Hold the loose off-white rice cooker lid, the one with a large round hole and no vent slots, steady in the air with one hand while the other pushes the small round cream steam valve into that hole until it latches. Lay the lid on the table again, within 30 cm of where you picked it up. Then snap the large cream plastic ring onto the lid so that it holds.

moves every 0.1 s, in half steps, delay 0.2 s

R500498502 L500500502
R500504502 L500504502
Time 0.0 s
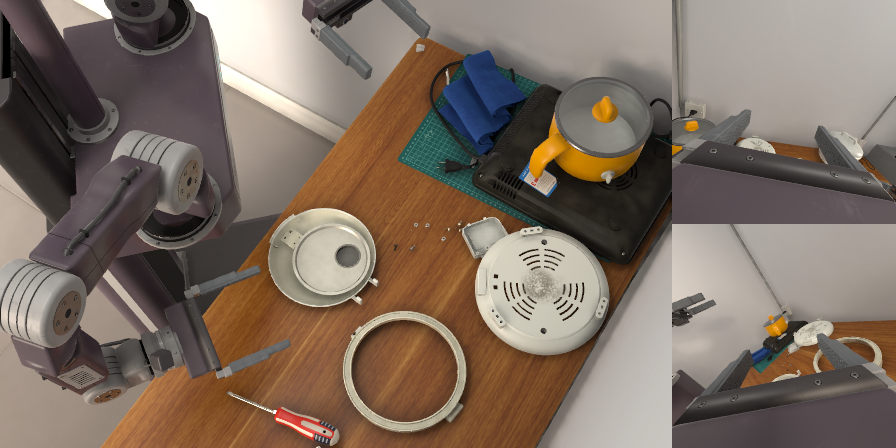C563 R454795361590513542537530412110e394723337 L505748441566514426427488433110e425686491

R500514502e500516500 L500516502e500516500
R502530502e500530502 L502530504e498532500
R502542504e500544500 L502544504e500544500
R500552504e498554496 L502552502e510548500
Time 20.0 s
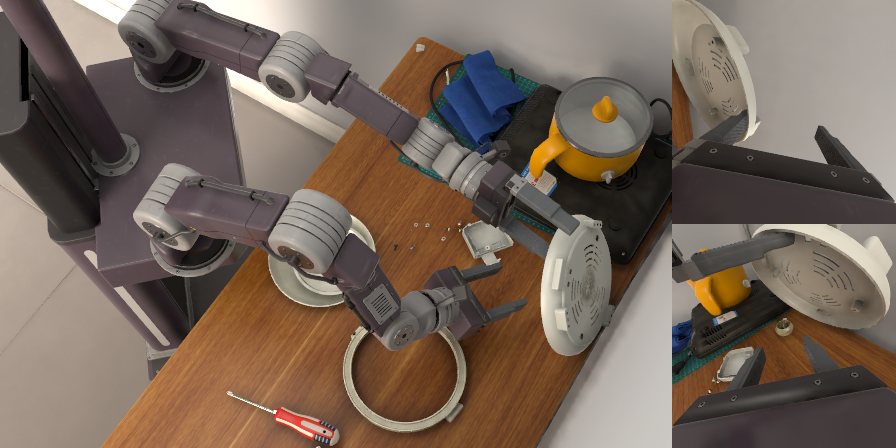C563 R553839385577549541547500412065e474749370 L566790380574504432503400498110e462772456

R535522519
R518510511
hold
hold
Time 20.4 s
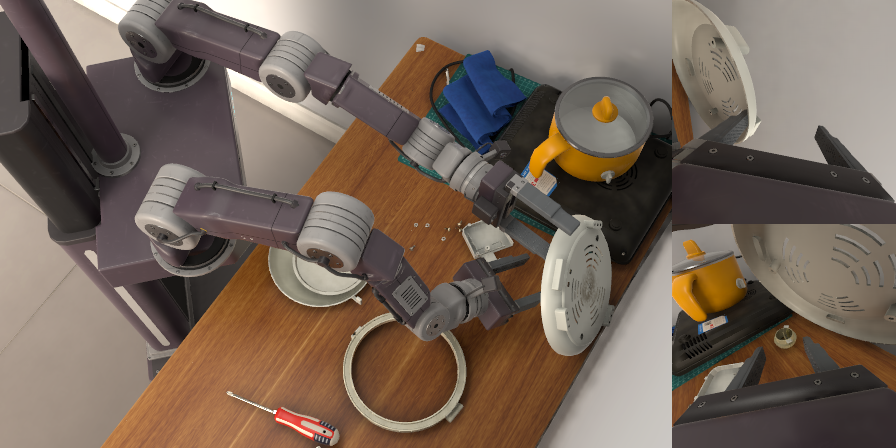C563 R564845390578547542547500412065e480759374 L566790380574504432503400498110e462772456

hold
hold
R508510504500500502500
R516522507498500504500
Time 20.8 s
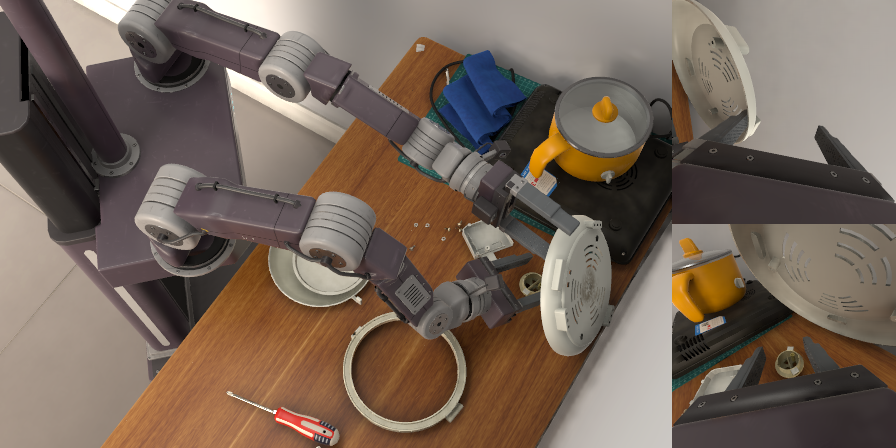C563 R566846391578547541547499412065e481760375 L566790380574504432503400498110e462772456

R518526509498500504500
R516522509498500504500
R508512506
hold
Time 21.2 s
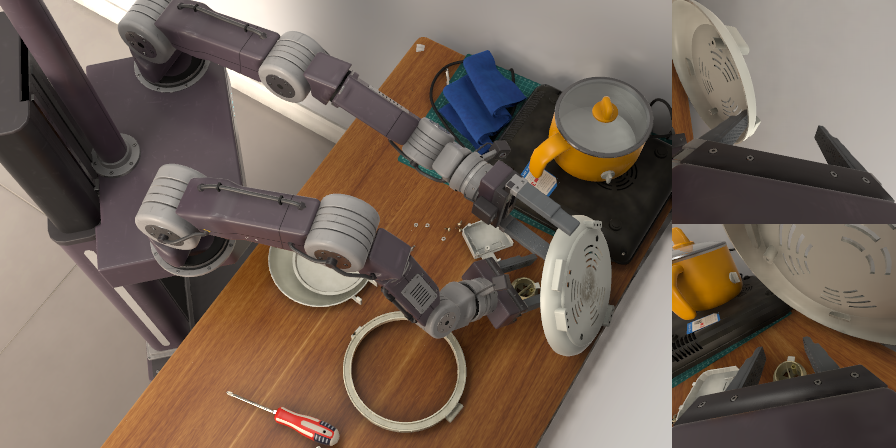C563 R569850392577549541547500412065e482763376 L566790380574504432503400498110e462772456

hold
R498496500500502500480
hold
hold
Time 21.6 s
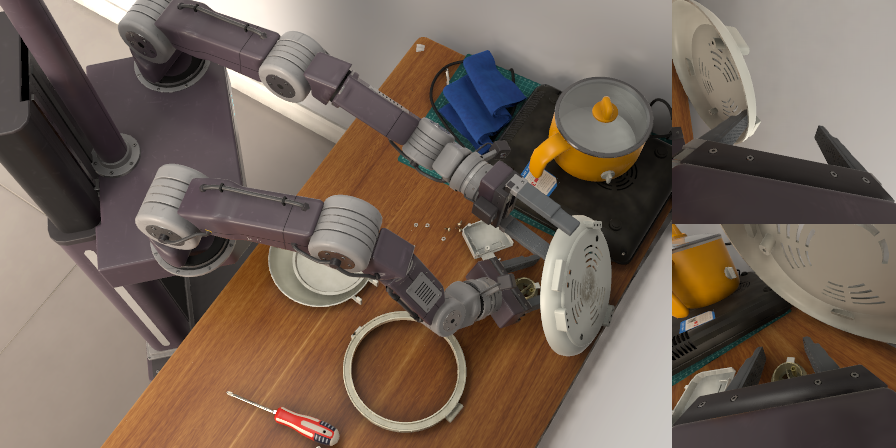C563 R570852393576550541547500412065e483765376 L566790380574504432503400498110e462772456

hold
hold
hold
R498494502500500498525
R496490500498500500500
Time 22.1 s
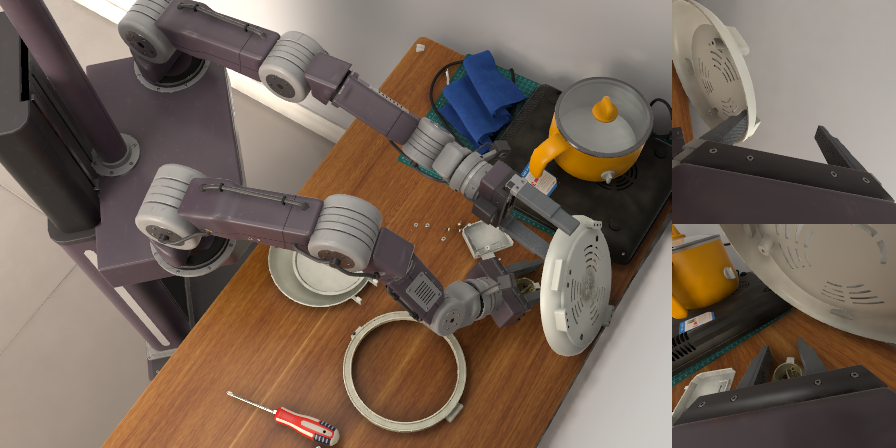C563 R570852393576550540547500411045e483765377 L566790380574504432503400498110e462772456

R484484493498500502500
R470478487498502506500
R459478482496502508500
R457482482496502508500
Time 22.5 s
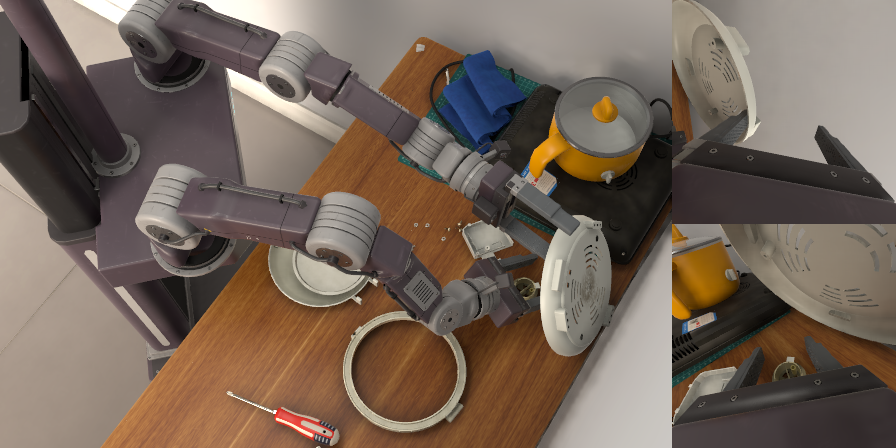C563 R568850392576551540546500411070e482763376 L566790380573504432503400498110e462772456

R463488485496502508500
R470494487
R482498493498500504500
hold
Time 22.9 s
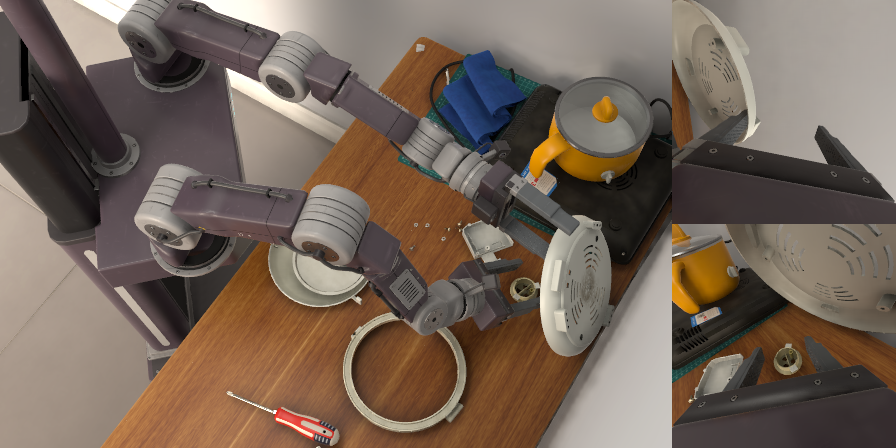C563 R561847388574556537545499410070e479754375 L566790380573504432503400498110e462772456

hold
hold
hold
R500508502500500500495
R504520502
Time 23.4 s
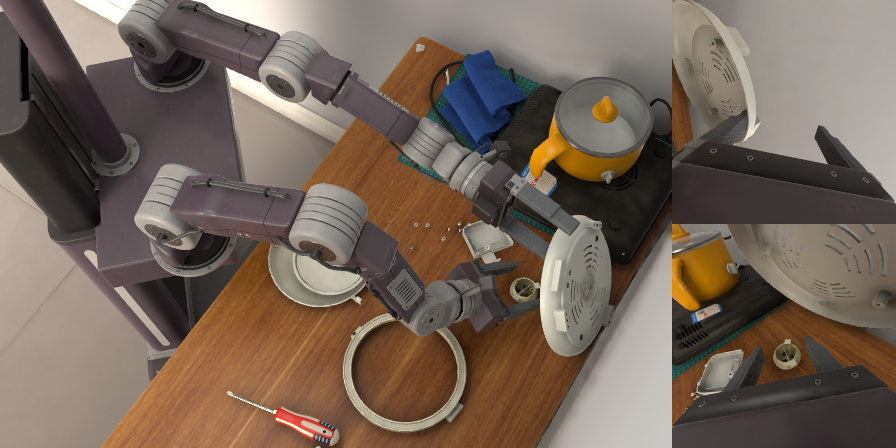C563 R559847387573558536545499410070e478753374 L566790380574504432503400498110e462772456

R504524504
R504518504
R502508502
hold
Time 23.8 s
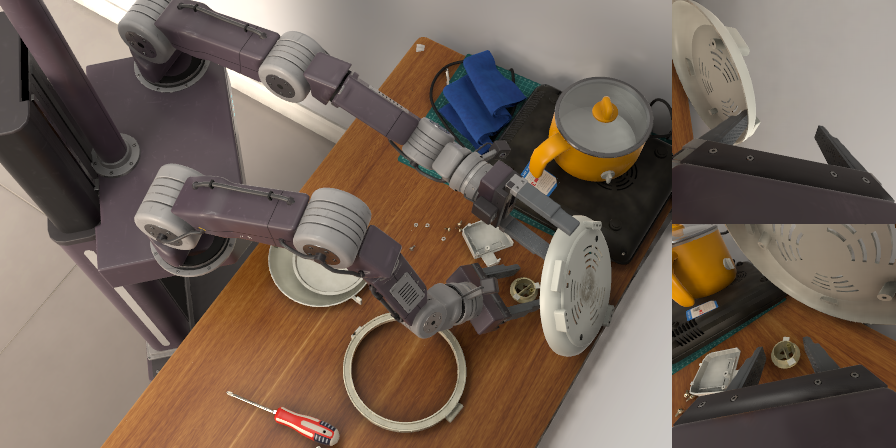C563 R560851387573558536545500411065e479756374 L566790380574504432503400498110e462772456

hold
R498498502500500500480
hold
hold
hold
